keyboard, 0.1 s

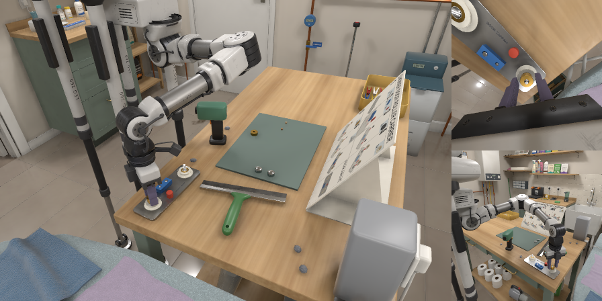R -219 580 612, 0 100 -1, 49 -1 -87, 34. Base. Camera 628, -2 58 81, 100 3 0

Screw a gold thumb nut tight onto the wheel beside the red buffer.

> q12
